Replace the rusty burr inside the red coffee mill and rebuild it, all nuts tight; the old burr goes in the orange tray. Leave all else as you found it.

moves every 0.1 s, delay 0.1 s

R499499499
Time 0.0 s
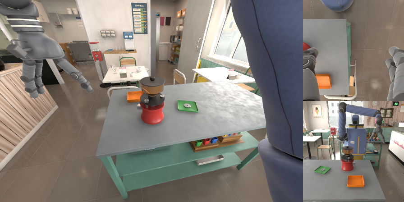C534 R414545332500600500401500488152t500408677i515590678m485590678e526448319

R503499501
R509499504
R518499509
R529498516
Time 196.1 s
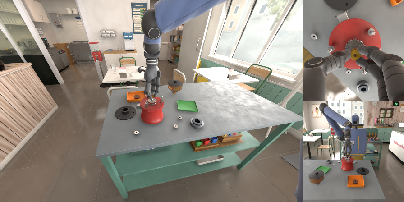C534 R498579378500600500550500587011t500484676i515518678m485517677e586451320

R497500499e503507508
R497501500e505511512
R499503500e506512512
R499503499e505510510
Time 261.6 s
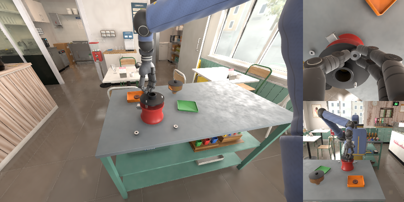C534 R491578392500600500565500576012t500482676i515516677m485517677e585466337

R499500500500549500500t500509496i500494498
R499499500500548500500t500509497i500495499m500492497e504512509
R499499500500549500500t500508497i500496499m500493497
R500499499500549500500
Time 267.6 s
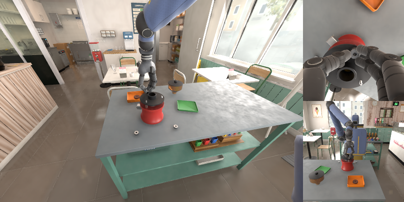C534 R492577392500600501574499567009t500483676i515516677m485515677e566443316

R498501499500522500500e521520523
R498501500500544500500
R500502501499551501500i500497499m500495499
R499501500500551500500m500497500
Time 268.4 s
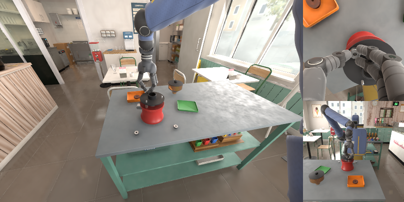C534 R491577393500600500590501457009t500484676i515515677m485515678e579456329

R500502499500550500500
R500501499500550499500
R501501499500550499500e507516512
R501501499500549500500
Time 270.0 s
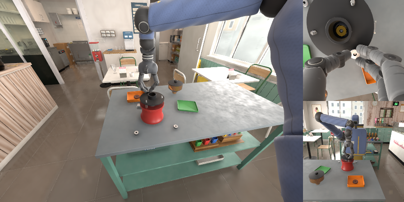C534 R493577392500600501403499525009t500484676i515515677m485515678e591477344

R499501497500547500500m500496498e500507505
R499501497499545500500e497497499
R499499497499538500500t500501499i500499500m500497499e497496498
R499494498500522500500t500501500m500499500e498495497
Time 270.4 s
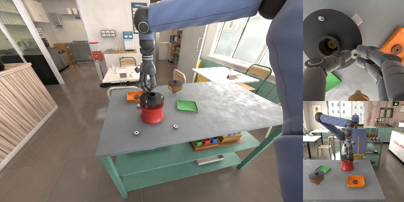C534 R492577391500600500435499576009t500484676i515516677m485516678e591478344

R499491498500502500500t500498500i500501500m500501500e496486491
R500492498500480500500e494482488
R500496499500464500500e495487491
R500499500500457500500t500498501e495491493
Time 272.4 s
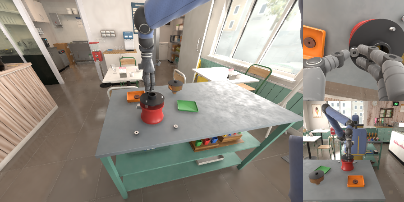C534 R492574393500600500545500411014t500481676i515518678m485517678e577453326

R498499498500451500500e487489489
R498499498500450500500
R498498498500449500500
R499498498500449500500e486489488
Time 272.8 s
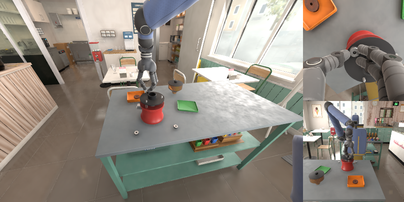C534 R491574393500600500595500468014t500481676i515518678m485517678e570447320

R499499498500450500500
R499499497500451500500e485490488
R500499498500452500500
R500500498500459501500t500504500i500495499m500496500
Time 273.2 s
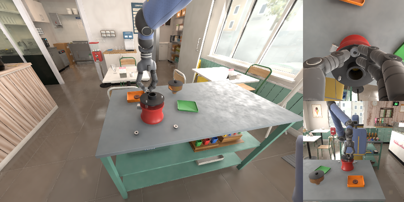C534 R491575392501600500590499543014t500481676i515518678m485517678e563442313

R499505498500478501500e502504506
R500509499500494500500t500500501i500499499m500501500e507509513
Rt500503499i500497499m500498499e504507510
R499502498t500504498m500498499
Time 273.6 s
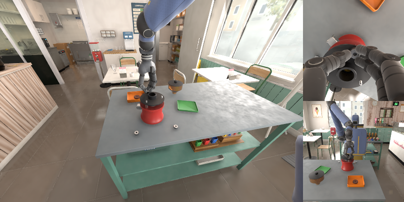C534 R492577392500600500574500567008t500483677i515514677m485514677e563441313

hold
Ri500497500
R499502499500507500500e507508511
R498502499500527500500e530526531
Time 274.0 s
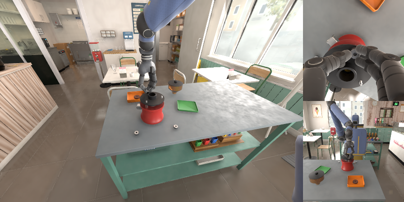C534 R492577392500600500574500567008t500484676i515514677m485515677e563442314

R499502500500544500500e538536540
R500502500499550500500t500502500m500495499
R499502499499551500500i500499500
R499502499500552499500
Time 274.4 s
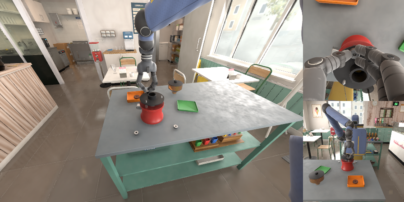C534 R491577392499600500598501518007t500484676i515512677m485514677e575452325

R499502499500550499500t500503499
R499502499500549500500e508516515
R500502499500549500500
R500502499500549500500e508516514
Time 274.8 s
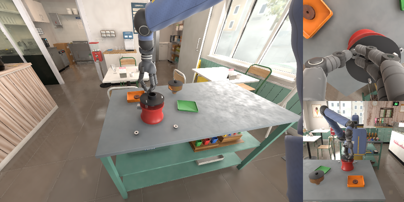C534 R491577393500600501578501438006t500485676i515513677m485514678e580458331

R500502499499550500500
R500502499499550500500e508516513
R500502499500550500500
R500502498500550500500e507515512
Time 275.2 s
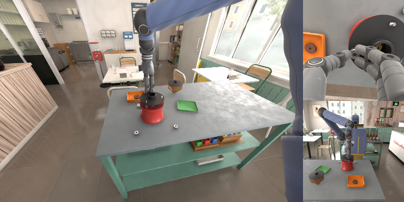C534 R492577393500600500524500403006t500484676i515512677m485514678e584464335

R501502498500550500500
R500502498500550500500
R500502498500550500500e505515510
R501502498500550500500
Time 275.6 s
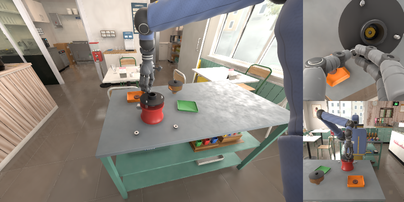C534 R492577393500600501444500417006t500484676i515512677m485514678e588470339

R500502498500549500500
R500502498499548500500e504513510
R500502497499547500500
R500502497500547499500
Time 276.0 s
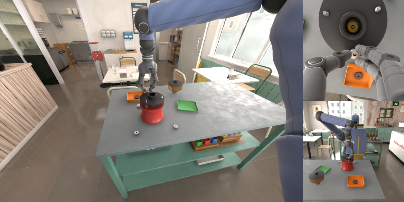C534 R493577392500600500403500476006t500484676i515512677m485514678e590475342

R500502497500547499500e503512508
R500502497500548500500
R500502497500548500500e504511506
R500502497500546500500e499498499
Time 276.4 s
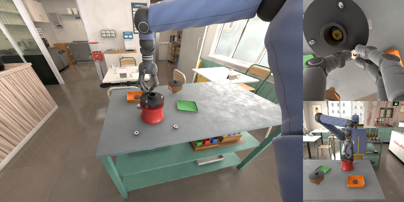C534 R493577392500600500411499546006t500485676i515513677m485515678e592479345

R499502497500545500500e498496498
R499499498500536500500t500501500i500499500m500497499
R500494498500518500500t500499500m500499500e498496497
R500492498t500498500i500501500m500501500e496490493
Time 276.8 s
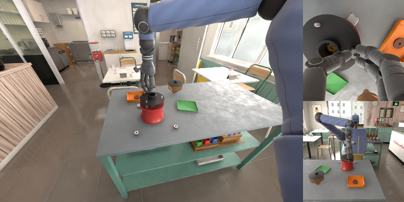C534 R492577391500600500450499587007t500485676i515513678m485515678e591478345

R500493498i500501500m500502500
hold
Rt500499500i500502500m500502500
Rt500498501i500503500
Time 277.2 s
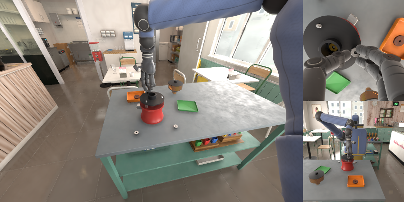C534 R493575391500600501451499587010t500483676i515514678m485516678e591475342

hold
R498498499500498500500
R499498499500482500500
R500499499500463499500t500499500e497493496
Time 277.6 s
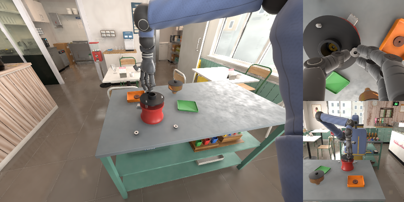C534 R492574391500600500447499585013t500482677i515517678m485517678e591475342

R500499500500454499500
R499499500500453500500e496491494
R499499500500453500500
R500498500500452500500e495491494
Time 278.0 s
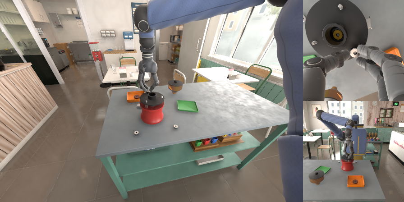C534 R493575392500600500405500532014t500481677i515517678m485517678e589471340

R500499500500453500500
R499499500500453500500e494490493
R499499500500452500500
R498498500500453500500e492489493
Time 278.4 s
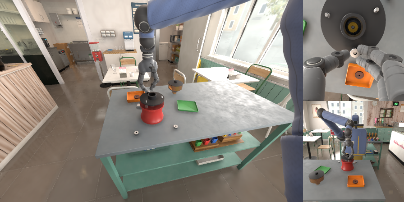C534 R493575392500600500408500461014t500481677i515517678m485517678e587466336

R498498500501452500500
R498499500501451500500e491489492
R498499499500451500500
R497498499500451500500e490489491
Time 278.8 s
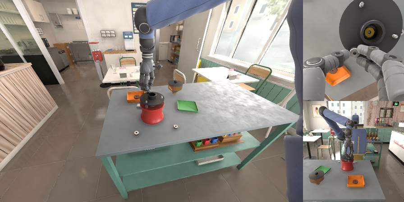C534 R493575393500600500459500409014t500481677i515517678m485517678e583461332

R498499499500451500500
R498498499500450500500
R498499499501451500500e489488490
R498499499501451500500
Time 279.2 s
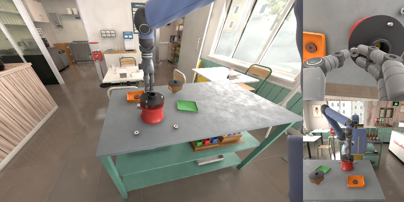C534 R492575393500600500534500406014t500481677i515517678m485517678e579455328

R498498497500451500500e488488489
R498498498500451500500
R498499498500450500500
R498499498500450500500e486489488
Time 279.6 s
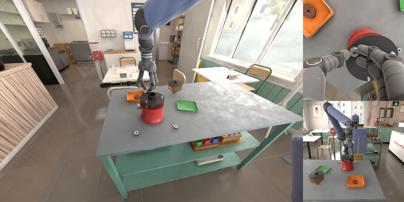C534 R492575393500600500589500455014t500481677i515517678m485517678e573449322

R499498498500449500500
R499498497500450500500
R499499498500449501500e485489487
R500499498500449501500
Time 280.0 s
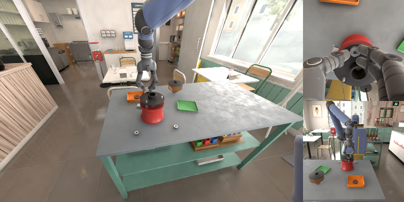C534 R491575392500600500595500530014t500481677i515517678m485517678e566444316

R500498497501450500500e489493491
R500499498501455500500t500504500i500496500m500496500e497499498
R500505499500474500500t500502500i500499500m500498500e503506507
R500509499500492500500t500505498i500496499m500496499e506509513
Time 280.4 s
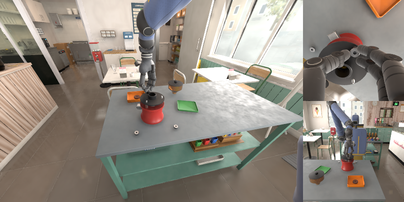C534 R492575392500600501557499582013t500481677i515517678m485517678e562440311

R499506499500499500500t500501500i500499500m500499500e504507510
Rt500504498i500497499m500497499
Rt500505499
hold
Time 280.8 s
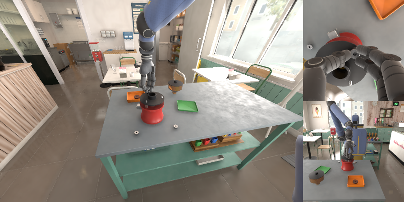C534 R492577392500600500551500586008t500484676i515515678m485514677e563442314

R499502499500504500500e505506509
R498503500500522500500e527523528
R498503500500541500500e543540545
R500503501500550500500
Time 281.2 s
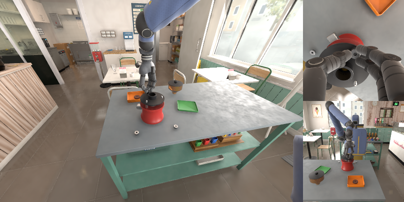C534 R492577393500600501568499573008t500485676i515514677m485515677e568445319

R499502500500552500500
R498502499500551500500
R499503500500550500500
R500502500500550500500
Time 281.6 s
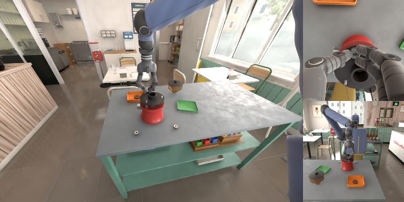C534 R491577393500600501600500505007t500484676i515514677m485515677e579456329

R500502500500549500500
R500502500500549500500e507516513
R500502499500549500500
R500502499500549500500
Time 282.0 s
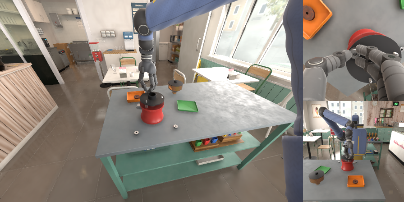C534 R491577393500600501577501437007t500484676i515514677m485515677e583462334

R501502499500548500500e506514512
R501502499499544500500e503508507
R501502498500543500500e502506505
R501502498500545499500
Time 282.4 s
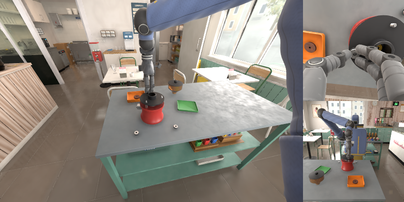C534 R492577393500600500518500402007t500484676i515514677m485515677e586467337

R501502498500548500500e505514510
R501502498500549500500
R501502498500549500500
R501502498500549500500e504514510
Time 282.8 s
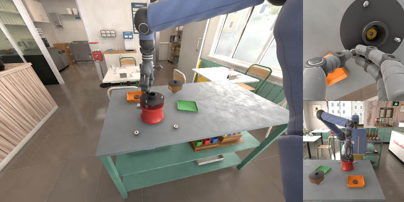C534 R492577393500600501458501409007t500484676i515513677m485514677e588471340

R500502497500550500500
R500502497499549500500e503513509
R500502497499548500500
R500502497500547499500
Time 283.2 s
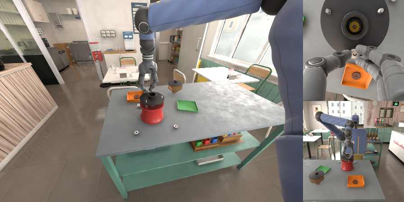C534 R493577393499600500404500471007t500484676i515514677m485515677e590475343

R500502497500546499500e502511508
R500502497500546500500e502508506
R500502497500545500500e500498499
R499502497500545500500e499498498
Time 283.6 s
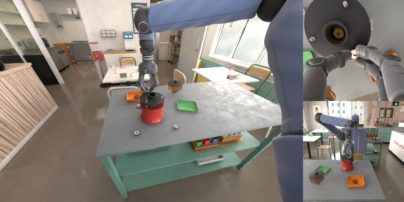C534 R493577392500600501408500538007t500485676i515513677m485516678e592479345

R499502498500546500500
R500502498499548500500e502511507
R500501499499548500500
R500500499500540500500t500501499m500497499e501508505
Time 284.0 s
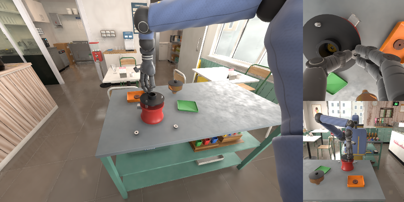C534 R492577391500600500453500588006t500486676i515512677m485516678e592479346

R501495499500522500500t500499500i500501500m500499500e499498499
R502492499500500499500t500498500i500503500m500501500e495482489
R502493499500476499500i500503500m500502500e490467479
R501495498500459500500m500501500e490471480
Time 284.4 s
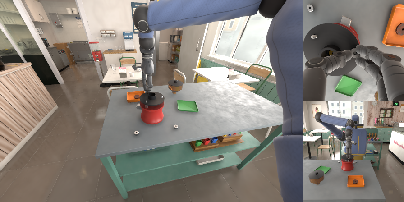C534 R492575391500600500470500595008t500485676i515514677m485516678e591477344

R500497499500454500500t500499500e494483488
R500499501500454500500t500498501i500501501
R500499501501454500500t500497501i500502501e496491493
R500499500501457500500
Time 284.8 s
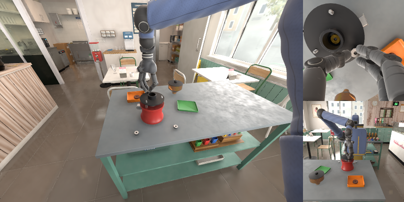C534 R493575392500600500415500553010t500483676i515515677m485517678e587468337

R499498499500457500500i500502501e498497499
R499498500500456500500
R499499500500454500500t500497500i500504500m500503500
R499499500500453500500t500496500i500505500m500504500e491490492
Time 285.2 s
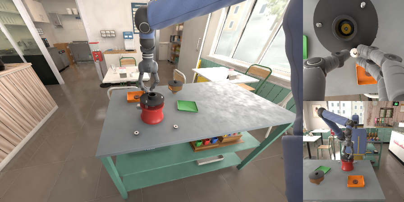C534 R493575392500600500401500488013t500481677i515517678m485517678e586465335

R498499500500453499500t500496500
R498500499501464500500
R499505499501483500500
R500508500500496500500
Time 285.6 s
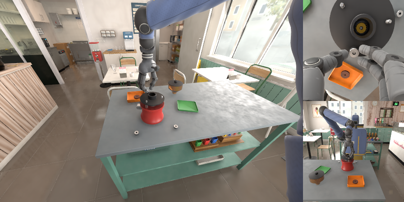C534 R493575393500600500423500436021t500477677i515521678m485521678e583460332

R499508499
R499505499t500505500i500495500m500495500
R499501498
R499499498t500505500
